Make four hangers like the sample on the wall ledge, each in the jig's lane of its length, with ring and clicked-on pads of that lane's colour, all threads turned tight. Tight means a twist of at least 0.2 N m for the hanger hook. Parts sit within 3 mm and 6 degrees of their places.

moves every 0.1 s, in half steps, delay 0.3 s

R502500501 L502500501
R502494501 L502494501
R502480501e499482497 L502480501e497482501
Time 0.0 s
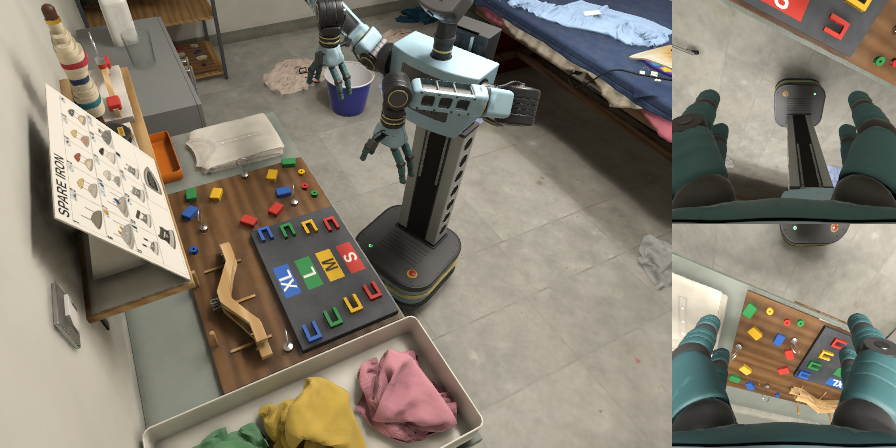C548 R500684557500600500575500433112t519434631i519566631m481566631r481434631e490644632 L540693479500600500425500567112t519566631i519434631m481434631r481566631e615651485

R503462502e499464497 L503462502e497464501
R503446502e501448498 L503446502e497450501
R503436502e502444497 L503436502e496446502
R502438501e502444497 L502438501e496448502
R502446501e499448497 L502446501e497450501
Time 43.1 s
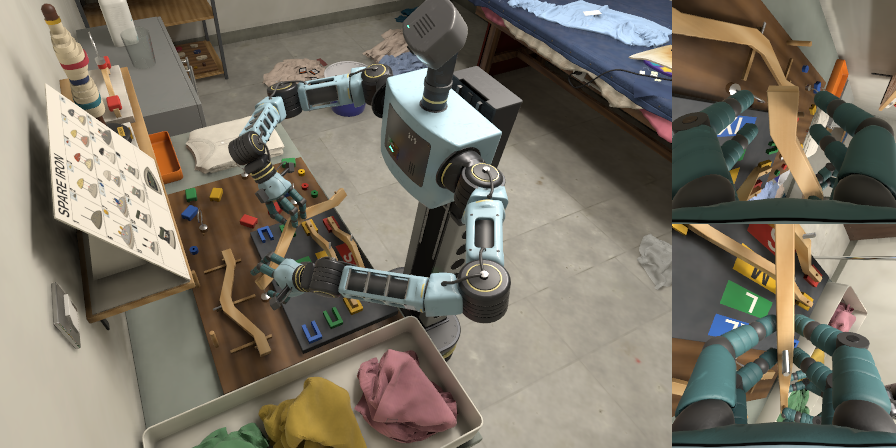C548 R480716448551579467568439459007t519489630i519513630m481512631r481489630e468685540 L465724408434561543448421533054t519535631i519465631m481465631r481535631e575673367

R498506492502486511500 L535450482500486486500
R495514482503470521500 L535434482498472470500
R489522472503452533500 L521436485497454453500e483430508
R486530465504440543500 L503454483494442442500e447430516
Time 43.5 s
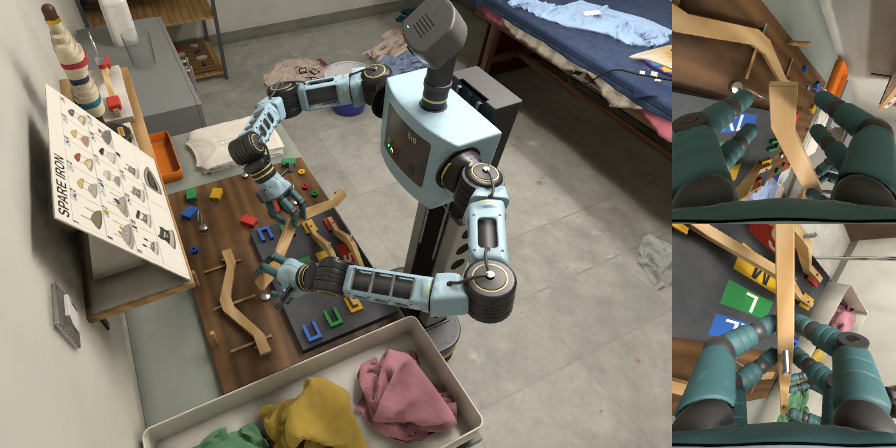C548 R479716448551580468569440459007t519489630i519513630m481512631r481489630e468685540 L468721406434562542447422533054t519535631i519465631m481465631r481535631e577672367

R484534462505434548500 L484500473493436436500e415440526
R484536462505432548500 L471546460493436436500e392462536
R485534460505432548500 L464586449494438439500
R485536460504432550500 L461606442494440439500
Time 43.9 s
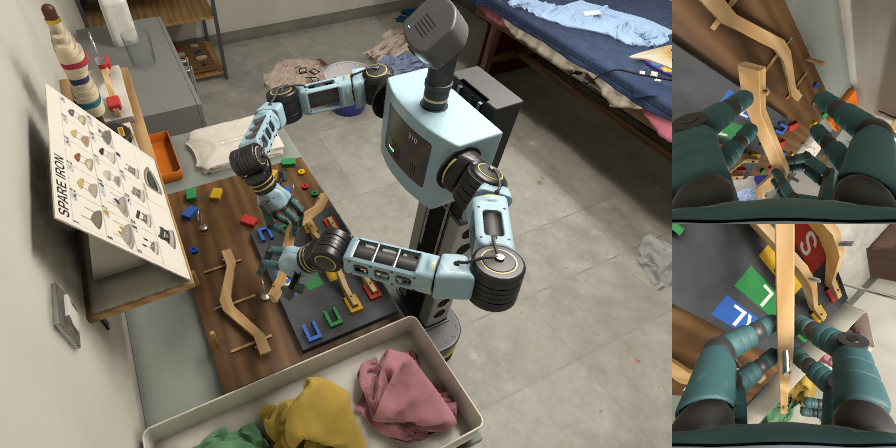C548 R477721442539591485590459486007t519489630i519513630m481512631r481489630e470681525 L471713402448582522418444512054t519535631i519465631m481465631r481535631e573660368

R486544463505434548500 L460616439492440441500
R488554466504440545500 L461618442493442444500
R492558479503456533500 L468616456493454455500
R498552489 L478608472494466468500
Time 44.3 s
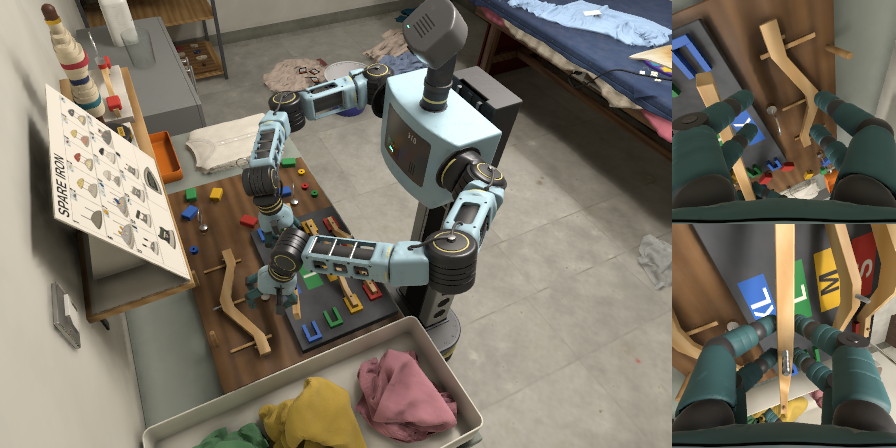C548 R474728436518598498597483520007t519489630i519513630m481512631r481489630e473678515 L466728393473596507405474484054t519535631i519465631m481465631r481535631e558659374

R500534500 L490588486
R502516504499498502500i500462472 L498564496497490493500
L502536501
L503516502
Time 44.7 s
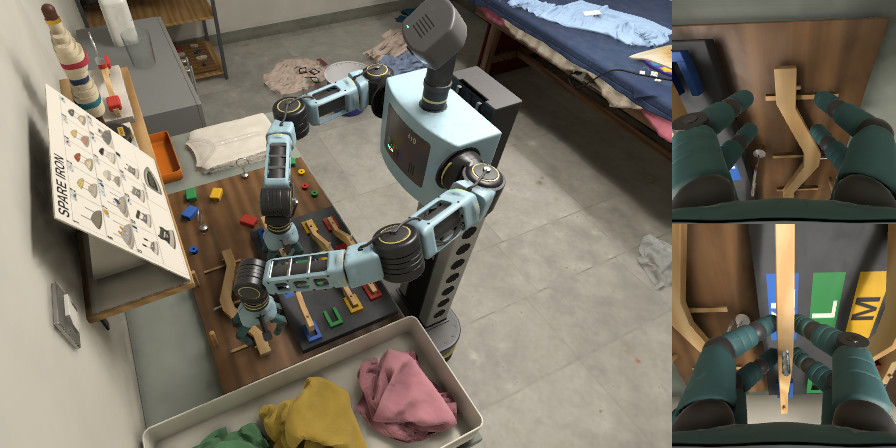C548 R472737432500600502591499542007t519489630i519513631m481512631r481489630e476678508 L461748384499600501409499459054t519535631i519465631m481465631r481535631e537670387

R502498501
hold
hold
R500504500
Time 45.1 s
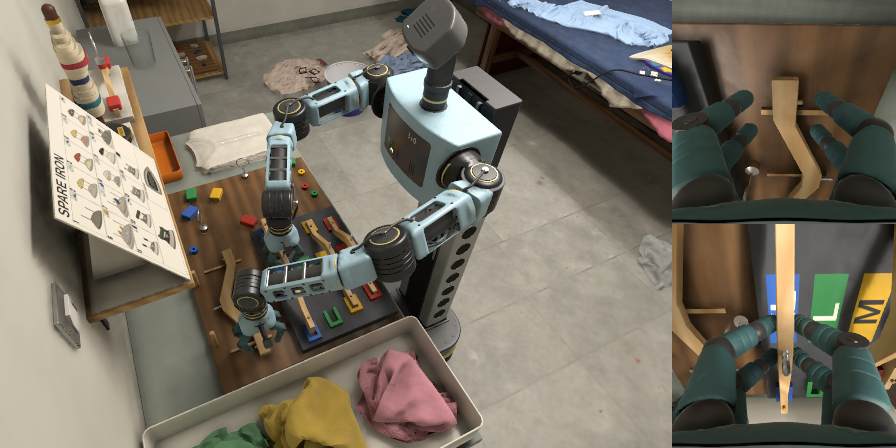C548 R472739432500600502590499543007t519489630i519513630m481512631r481489630e476679508 L461754384500600500410500457054t519535631i519465631m481465631r481535631e534676391

R501510498501498498500
R501514498
R504514498502498501500
R505512496
R506510494502500501500
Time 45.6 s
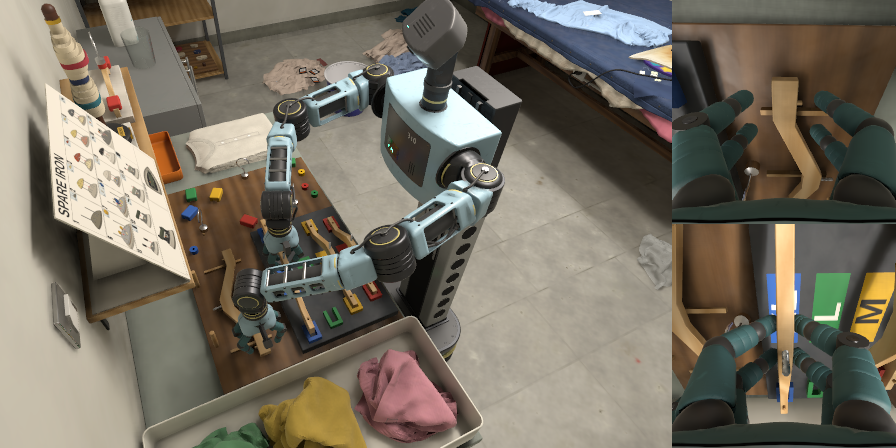C548 R472740432501600503590498543007t519489630i519513630m481512631r481489630e477680507 L461755384500600500410500457054t519535631i519465631m481465631r481535631e534676391

R505510496500500500500
R503512499498500499500
R502514504494500498500
R501514506494500498500
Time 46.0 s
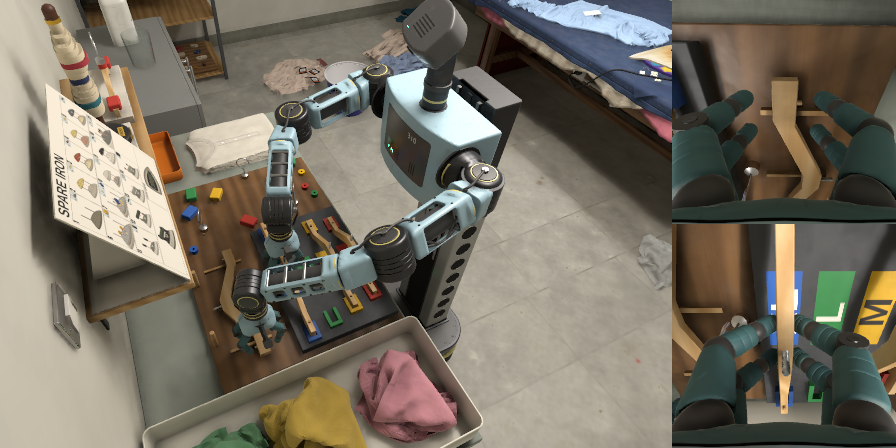C548 R472742431500600504590498544007t519489630i519513630m481512631r481489630e478681505 L461754384500600500410500457054t519535631i519465631m481465631r481535631e534676391

R501510506
R501504506498500499500
Rt500524486m500462471
hold
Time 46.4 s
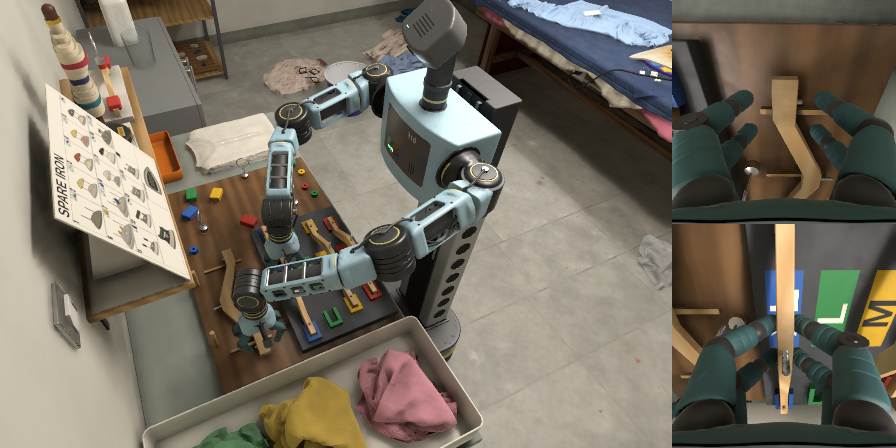C548 R472745431501600501590498544007t519489630i519513630m481512631r481489630e477682507 L460754384500600500410500457054t519535631i519465631m481465631r481535631e534676391

hold
Rt500513494i500478489m500478489r500520490 L502522501t500488500i500512500m500512500r500488500
Rt500501500i500501500m500500501r500501500 L502542501
R502490501t500498500i500502500m500502500r500498500 L503540502t500488500i500512500m500512500r500488500
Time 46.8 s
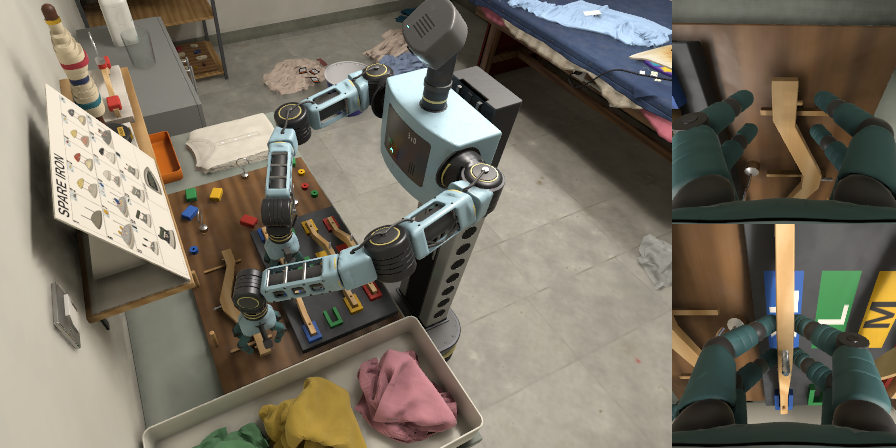C548 R472745431502600501590498544007t519489630i519512630m481512630r481489630e477683507 L461755384500600500410500457054t519535631i519465631m481465631r481535631e534676391

R501482503t500496500i500504500m500504500r500496500 L503522502t500493500i500511500m500511500r500489500
R501468503t500489500i500510500m500510499r500489500 Lt500494499i500510498m500510497r500491498
R501458503t500477500i500522500m500522499r500477500 Lt500497500i500504500m500504500r500497500
R500446507499504497500t500482501i500517500m500518500r500481501 Lt500495499i500508498m500509497r500493498
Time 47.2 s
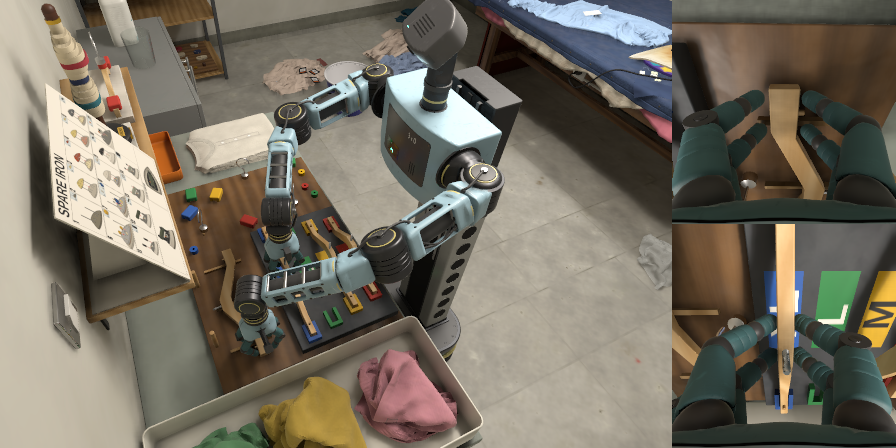C548 R472744431502600501590498544013t519487630i519516631m481515631r481486630e477682507 L461761383500600500410500457029t519522631i519477631m481477631r481523631e533680393

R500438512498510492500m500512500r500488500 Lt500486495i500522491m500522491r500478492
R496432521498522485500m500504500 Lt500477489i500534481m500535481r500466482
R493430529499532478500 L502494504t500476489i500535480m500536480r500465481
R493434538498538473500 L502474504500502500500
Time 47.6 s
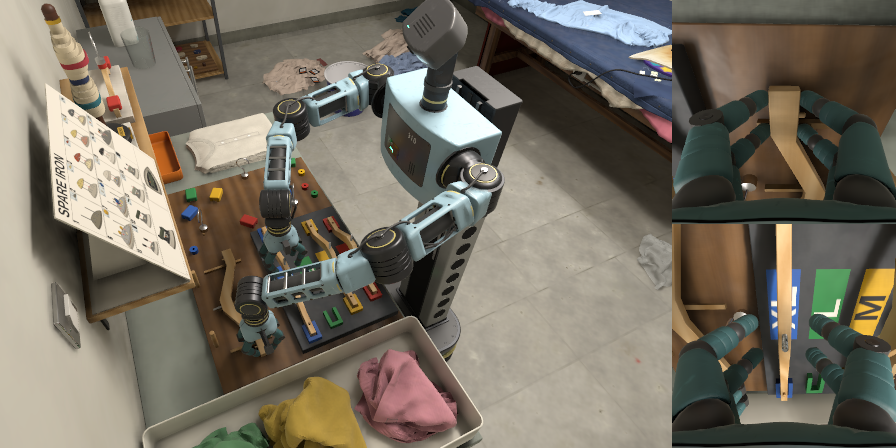C548 R472736432503600500591497542050t519467631i519533631m481533631r481467631e476678509 L461761383500600500410500457023t519520631i519481631m481481631r481520631e533680393

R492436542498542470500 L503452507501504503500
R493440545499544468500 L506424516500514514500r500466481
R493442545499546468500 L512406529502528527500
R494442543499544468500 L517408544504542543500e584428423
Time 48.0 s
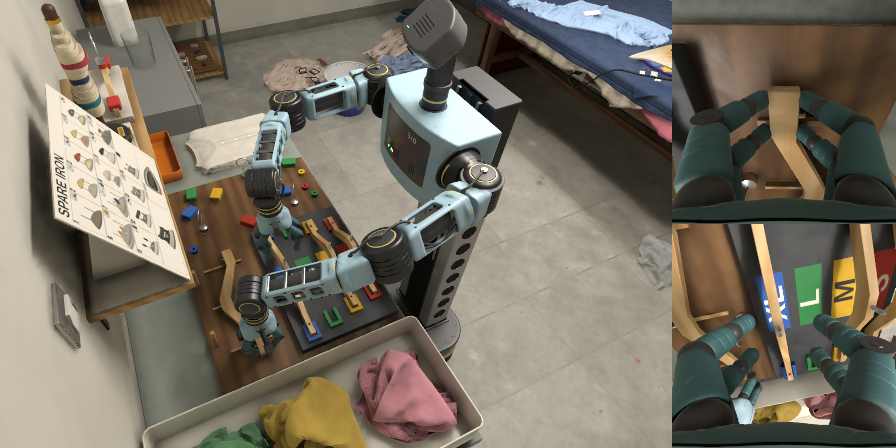C548 R471724437517598497596484521052t519466631i519534631m481534631r481466631e472676515 L461758384500600500409500458022t519519630i519481630m481481631r481519630e534678392

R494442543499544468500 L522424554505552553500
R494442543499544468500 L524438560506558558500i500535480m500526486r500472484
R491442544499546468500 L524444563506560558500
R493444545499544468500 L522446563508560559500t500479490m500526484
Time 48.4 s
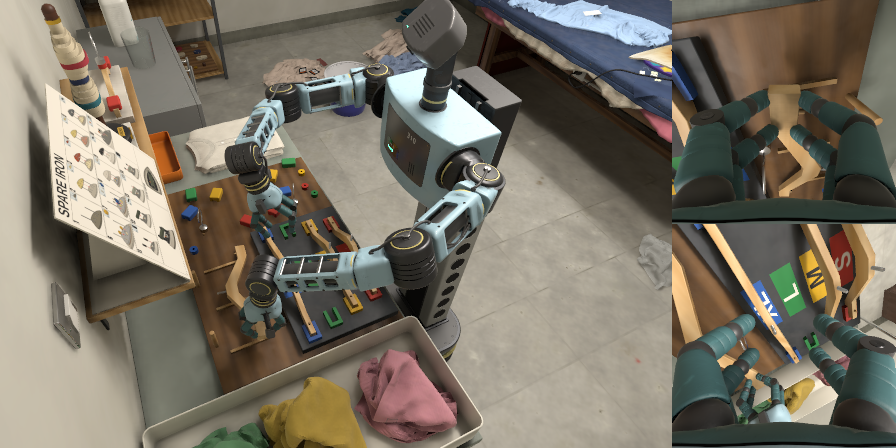C548 R470713444534593488594466495052t519466631i519534631m481534631r481466631e469675524 L462743390478598503405479478022t519519630i519481631m481487629r481514629e547665379

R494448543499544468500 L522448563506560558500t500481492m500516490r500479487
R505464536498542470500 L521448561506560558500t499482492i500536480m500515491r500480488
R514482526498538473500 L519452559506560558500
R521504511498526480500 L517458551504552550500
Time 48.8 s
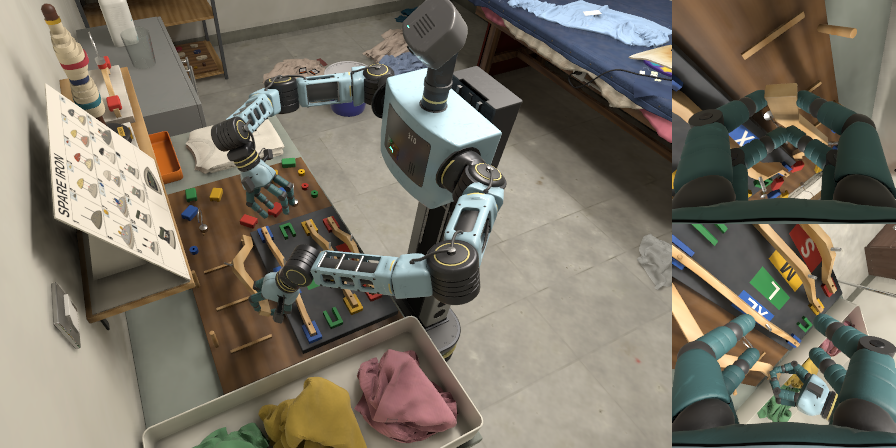C548 R469705451545587478583451474052t519466631i519534631m481534631r481466631e468675532 L464734399452586516413451506022t519517629i519479631m481498624r481508627e560664372

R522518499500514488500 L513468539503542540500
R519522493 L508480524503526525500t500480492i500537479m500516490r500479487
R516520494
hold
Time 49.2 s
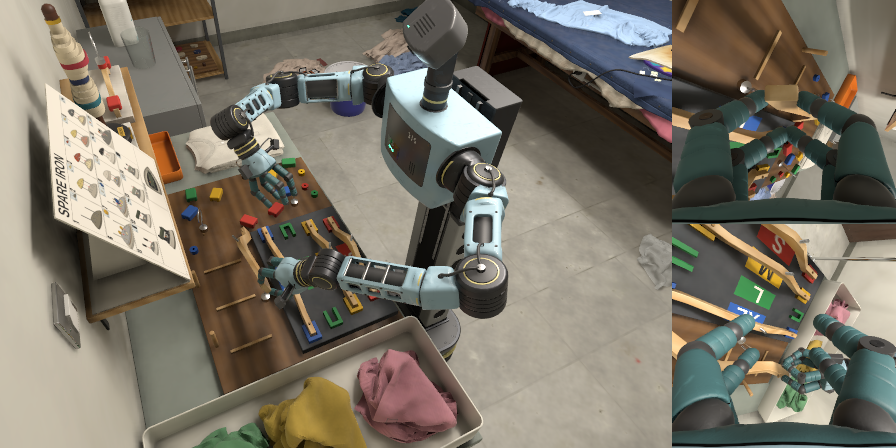C548 R471702454551579467567439458052t519466631i519534631m481534631r481466631e468679542 L467725410435565539443424531022t518517629i519480631m481498625r481508627e575671367

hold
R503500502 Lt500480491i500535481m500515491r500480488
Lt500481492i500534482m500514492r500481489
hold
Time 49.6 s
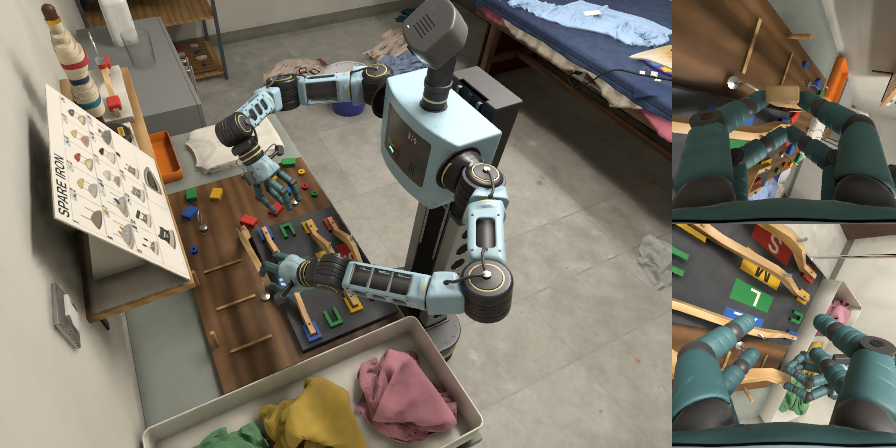C548 R473705453552579467566439457052t519466631i519534631m481534631r481466631e468680542 L467724411433561543449421533022t519518630i519480631m481498625r481508627e576672367

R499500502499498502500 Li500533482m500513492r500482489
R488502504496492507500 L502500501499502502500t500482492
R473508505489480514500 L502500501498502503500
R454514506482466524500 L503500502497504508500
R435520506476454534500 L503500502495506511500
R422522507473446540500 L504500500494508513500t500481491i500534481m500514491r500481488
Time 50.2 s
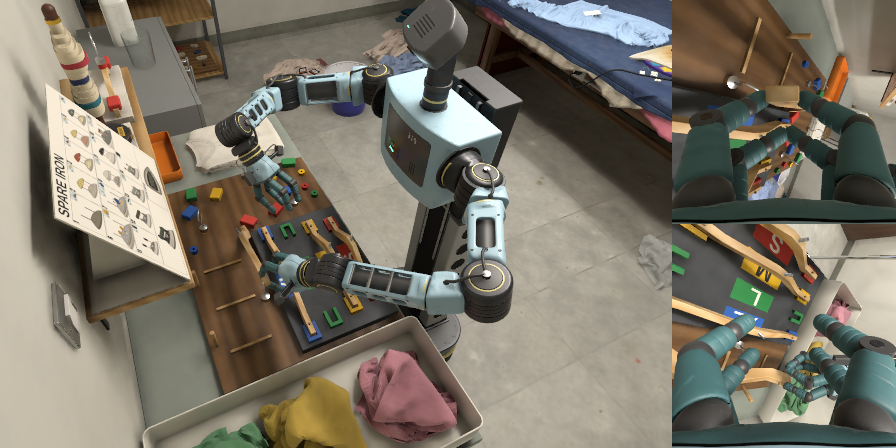C548 R472705453551579467568439459052t519466631i519534631m481534631r481466631e468680542 L467724411434561543449421533022t519518630i519480631m481497625r481508627e576672367

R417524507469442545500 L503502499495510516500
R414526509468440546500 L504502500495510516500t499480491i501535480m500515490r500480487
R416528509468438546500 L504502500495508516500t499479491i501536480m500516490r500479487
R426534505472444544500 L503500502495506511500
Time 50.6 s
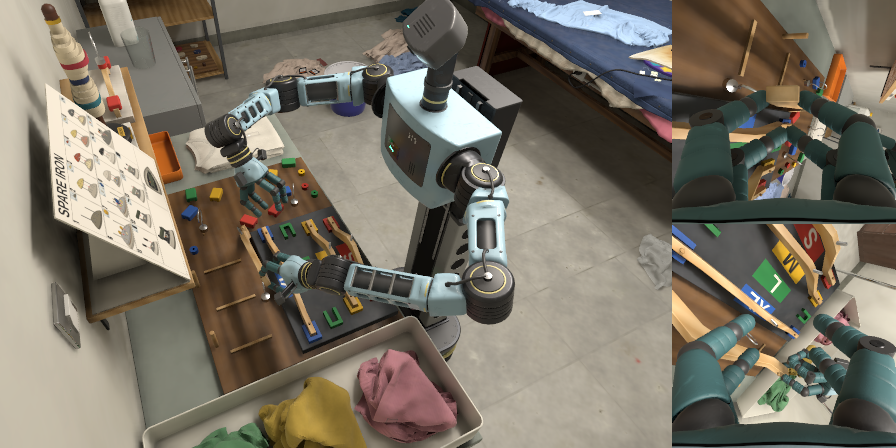C548 R462709453545583468584449486052t519466631i519534631m481534631r481466631e468680539 L468724411432558544455419537022t519518630i519480631m481497625r481508627e577673367

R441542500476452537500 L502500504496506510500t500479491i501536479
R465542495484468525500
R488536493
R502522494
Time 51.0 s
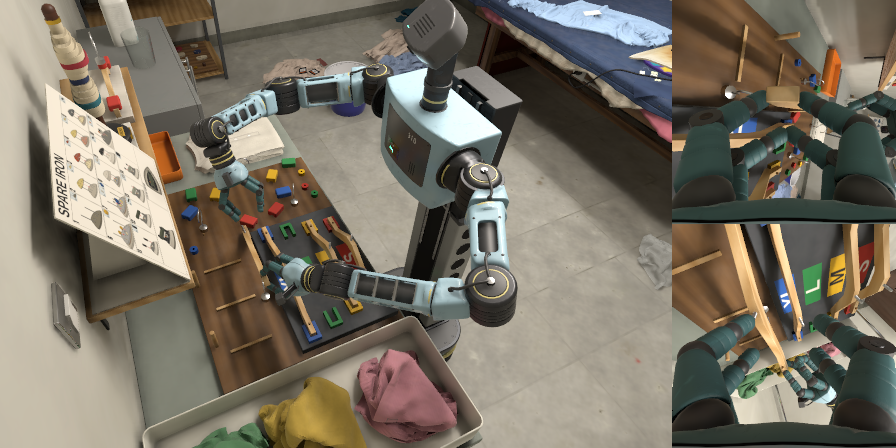C548 R447714454535588467593473526052t519466631i519534631m481534631r481466631e468680537 L468725411429554545464417542022t518518629i519481631m481498625r481508627e579676366

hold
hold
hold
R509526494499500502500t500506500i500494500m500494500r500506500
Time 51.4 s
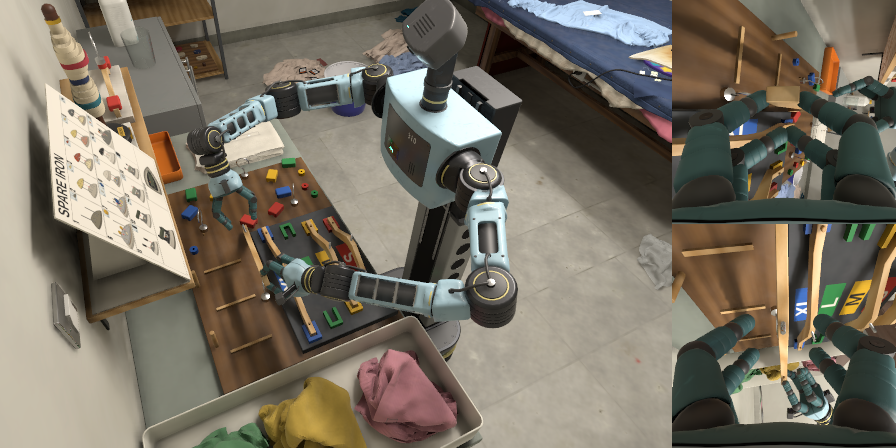C548 R443720453530589465590485541052t519466631i519534631m481534631r481466631e468682535 L468725411428552546467416543022t518518629i519481631m481498625r481508627e579677366

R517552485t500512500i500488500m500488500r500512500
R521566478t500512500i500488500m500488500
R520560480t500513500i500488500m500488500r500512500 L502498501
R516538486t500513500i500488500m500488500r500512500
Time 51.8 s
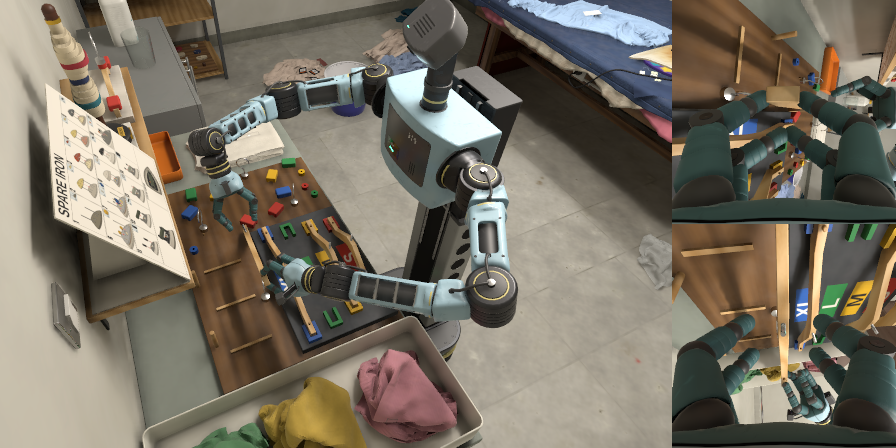C548 R443722452530589465590486541050t519467631i519534631m481533631r481467631e468683535 L468725411428552546466416543022t518518629i519481631m481498625r481508627e579677366

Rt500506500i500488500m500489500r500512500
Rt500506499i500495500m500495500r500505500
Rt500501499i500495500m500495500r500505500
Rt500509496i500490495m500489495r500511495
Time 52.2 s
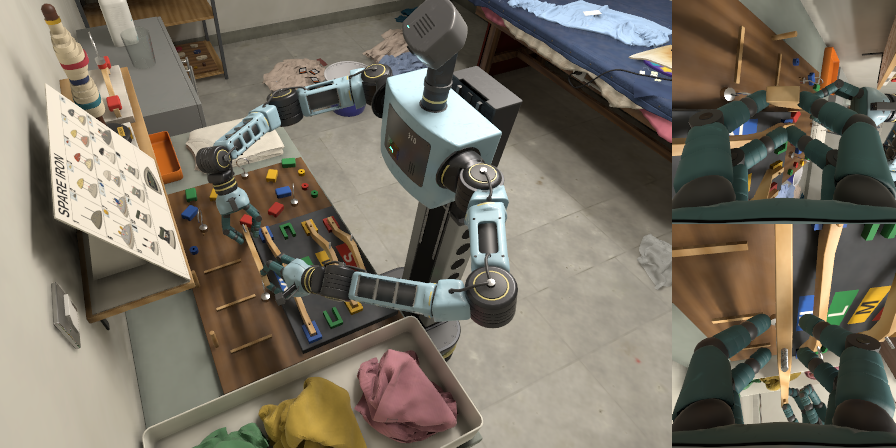C548 R446732448530589465590486541021t519483632i519520631m481519631r481481631e469687534 L468725411428552546466416543022t518518629i519481631m481498625r481508627e579677366

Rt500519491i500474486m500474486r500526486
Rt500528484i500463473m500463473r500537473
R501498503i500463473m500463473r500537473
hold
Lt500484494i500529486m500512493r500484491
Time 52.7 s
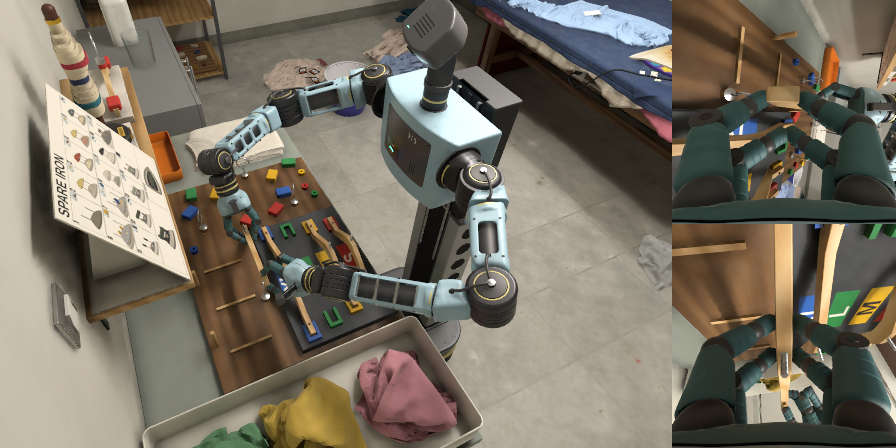C548 R446733448530589465590486541008t519488630i519512630m481512630r481488630e469687534 L468725411428552546467416543022t518518629i519481631m481498625r481508627e579677366

Lt500494499i500510497m500504498r500494498
Lt500501500i500499500m500499500r500501500
Lt500503500i500497500m500497500r500503500
Lt500505500i500495500m500495501r500505500
Lt500517500i500484499m500476504r500520502
Lt500517501i500486500m500474505r500522503
Lt500510501i500490500m500476505r500519503
Li500497500m500486502r500512501
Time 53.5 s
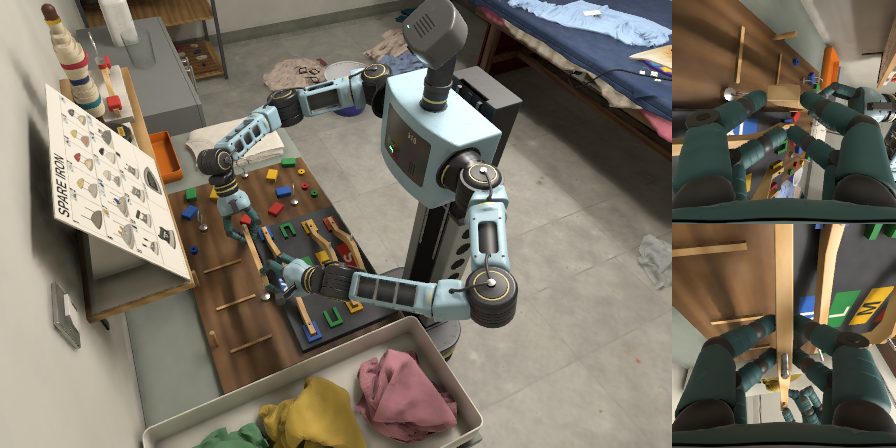C548 R446733448530589465590486541007t519489630i519512630m481512630r481488630e469687534 L468725411428552546466416543030t518523630i519476631m481494625r481512628e579677366

Lm500492501r500506501
hold
hold
L503498502r500501500
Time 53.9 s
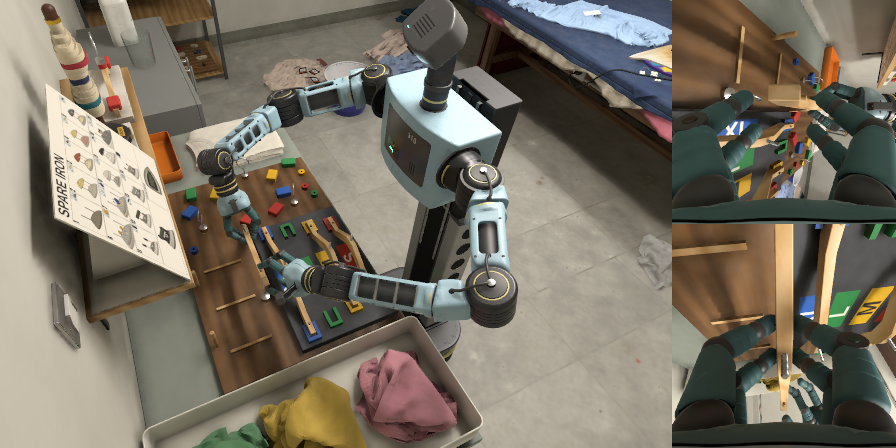C548 R446733448530589465590486541007t519489630i519512630m481512630r481488630e469687534 L468725411428552546466416543055t518536631i519465631m481468631r481533631e579677366

L516488494
R503494502 L532478483499498497500
R505476496507500507500 L559468466499490490500
R514452490518498516500 L583466455499478478500
R541432481531496526500 L604470445500462462500
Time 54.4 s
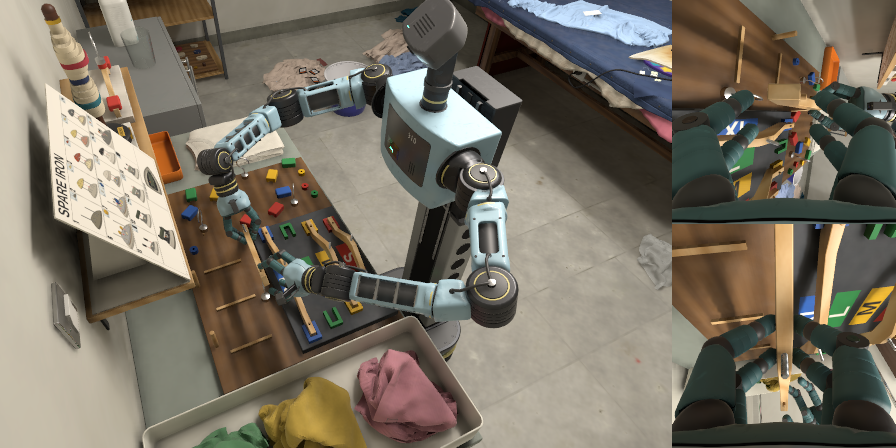C548 R446733448530589465590486541007t519489630i519512630m481512630r481488630e469687534 L468724410428552546466416543054t518535631i519465631m481466631r481535631e580677366

R576428473537494531500 L617476439502448449500
R614446470536496530500 L623482433502440440500
R639474472531496526500 L624484432502436437500
R651502475527496522500 L622486430501436434500
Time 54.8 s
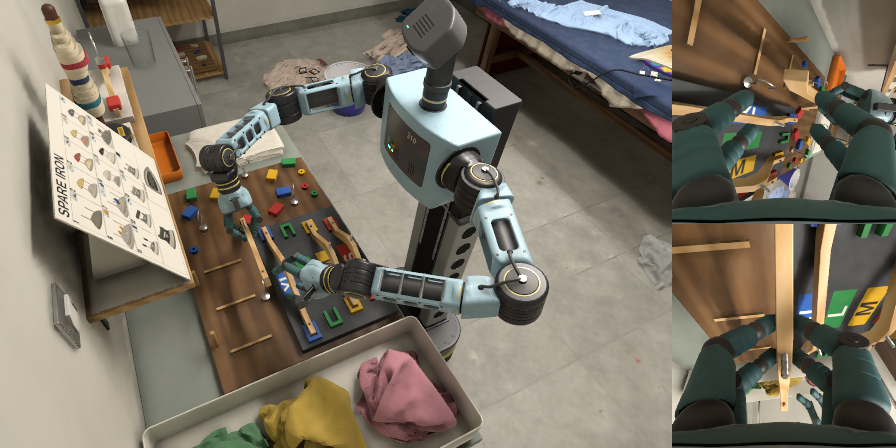C548 R448726447523594473591489541007t519489630i519512630m481512630r481488630e469682530 L481719403430560538453421539054t518535631i519465631m481466631r481535631e594673366

R649526478523496519500 L621486432499436433500
R621560482518498513500 L621486432499436433500
R584588487511498509500 L621486432498438435500
R545590496 L613486437501440439500
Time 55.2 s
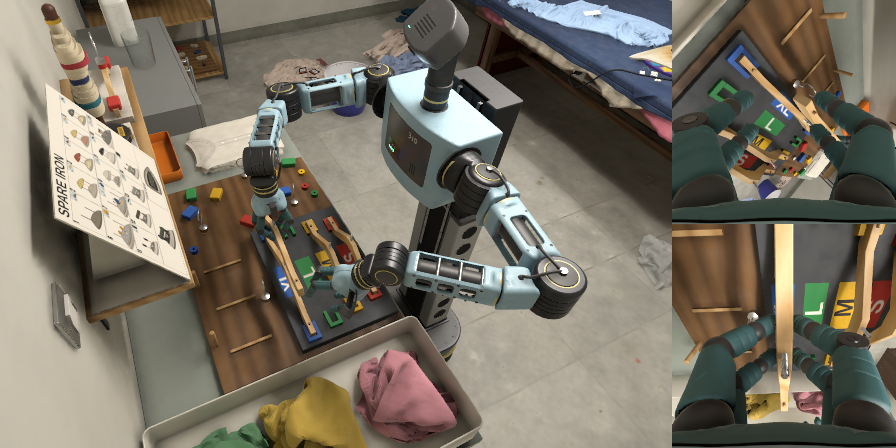C548 R473721441505600495591498542007t519489630i519512630m481512630r481488630e471675519 L506717389449585514415448509054t518535631i519465631m481466631r481535631e610672370

R521572501503498499500 L600486443500446443500
R507542504 L580490456500458455500
R502518504500500500500 L558492468500470467500
L535496482499482478500
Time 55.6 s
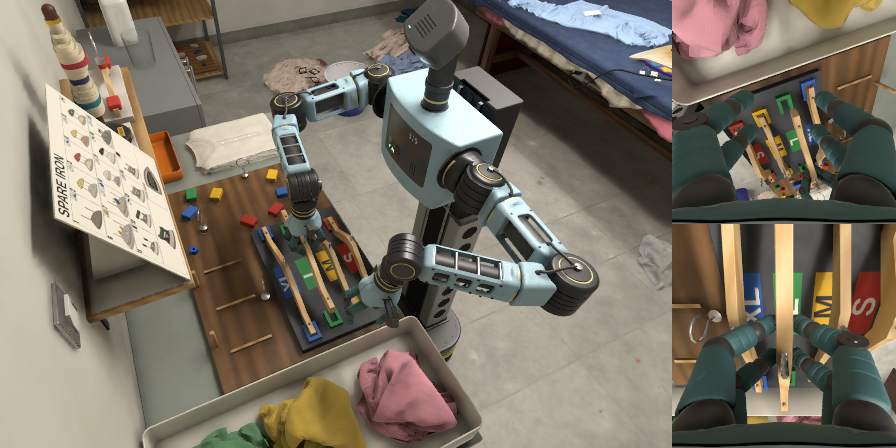C548 R487733439499600501590501543007t519489630i519512630m481512630r481488630e473680514 L525715378477597502405478478054t518535631i519465631m481466631r481535631e613672371

hold
R501498503
hold
hold
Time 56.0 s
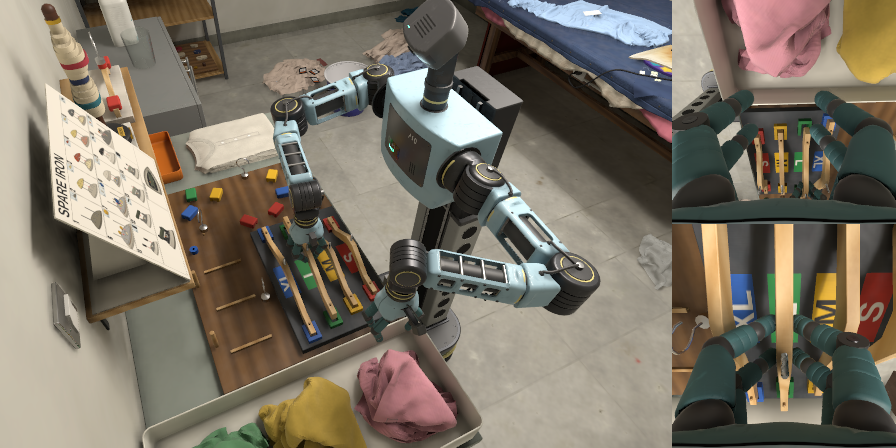C548 R487739439499600502590500543007t519489630i519512630m481512630r481488630e474682514 L536714371498600501409498458054t518535631i519465631m481466631r481535631e613671371

R500504504
R498508506501500498500
R500514504503498499500
R502514501504500500500
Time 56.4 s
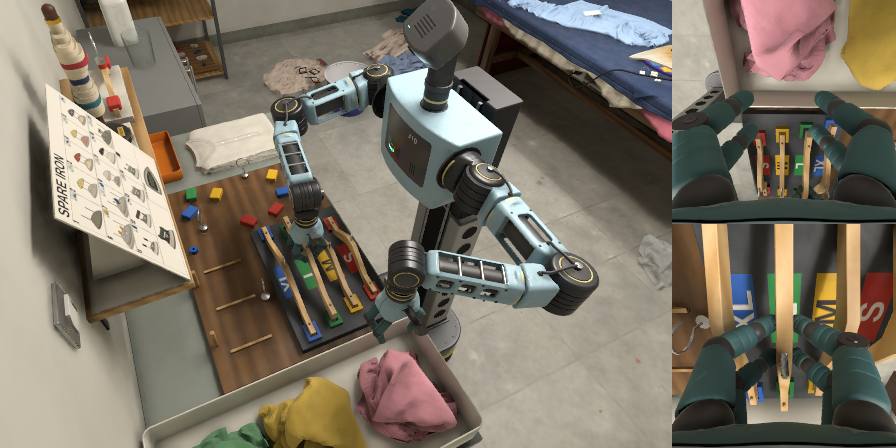C548 R487739439499600502590500543007t519489630i519512630m481512630r481488630e474682514 L537714371500600500410500457054t518535631i519465631m481466631r481535631e613671371

R505512496
R507510493
R505510496497500501500t500525486m500463473
R502512501496500500500 L502498504
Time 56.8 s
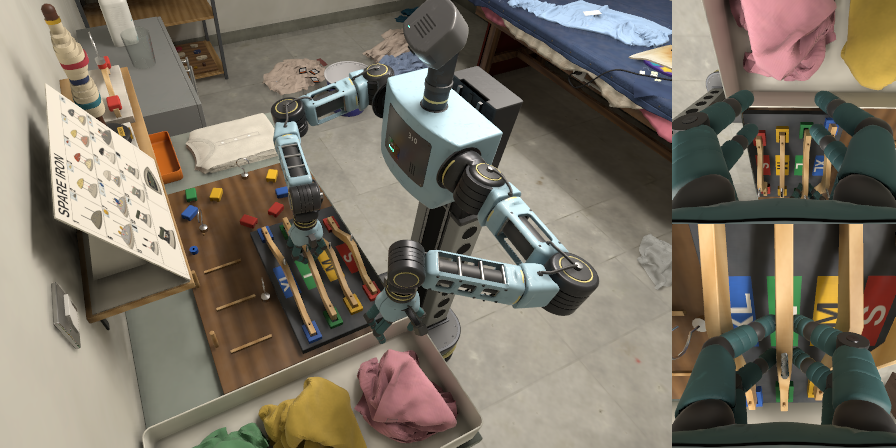C548 R487741439499600504590499543007t519489630i519512630m481512630r481488630e474683513 L537714371500600500410500457054t518535631i519465631m481466631r481535631e613671371

R500514504494500498500
R498516506494500498500
R498512506
hold
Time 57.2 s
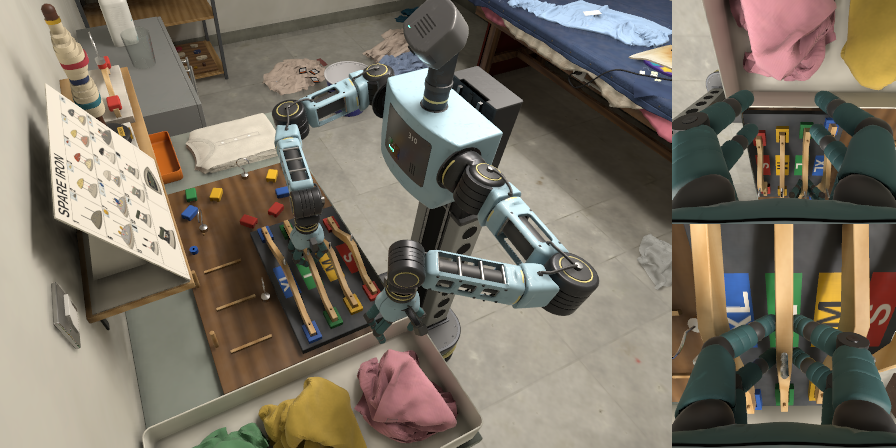C548 R487743439499600503590499543007t519489630i519512630m481512630r481488630e475684512 L537714371500600500410500457054t518535631i519465631m481466631r481535631e612671371

R501500506498500499500
hold
hold
R501498503t500519491i500470482m500470482r500529482
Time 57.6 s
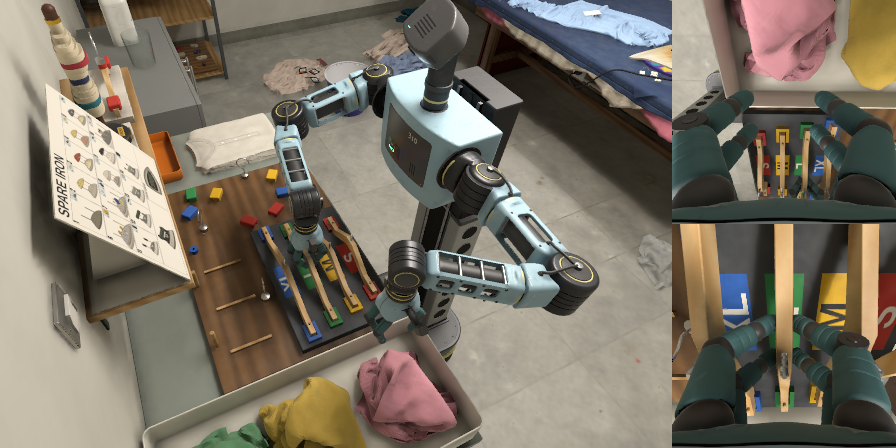C548 R487745439500600501590500543007t519489630i519512630m481512630r481488630e474685514 L537714371500600500410500457054t518535631i519465631m481466631r481535631e613671371

Rt500507497i500489495m500489495r500511495
Rt500499500i500501500m500501500r500499500
Rt500497500i500503500m500503500r500497500
Rt500495500i500505500m500505500r500495500
Rt500482500i500518500m500518500r500482500
Rt500479500i500520500m500520500r500480500
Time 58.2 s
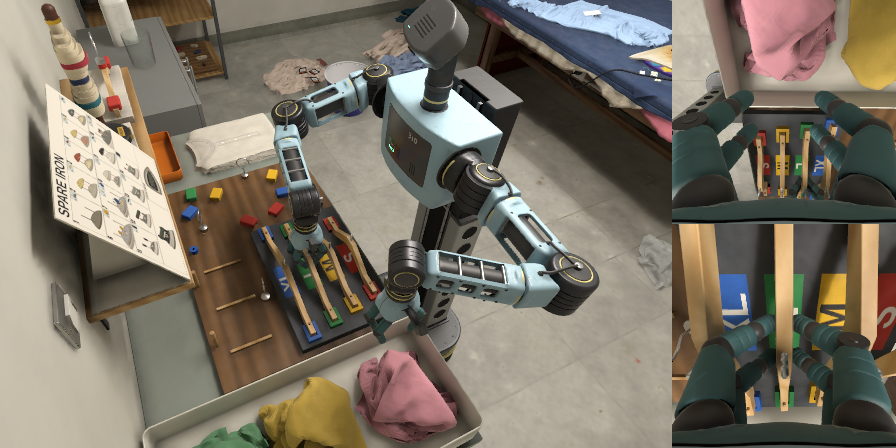C548 R487745439500600500590500543009t519488630i519513630m481513630r481487630e474685515 L537714371500600500410500457054t518535631i519465631m481466631r481535631e613671371

Rt500484500i500516500m500516500r500484500
Rt500493500i500508500m500508500r500492500
hold
R501496503
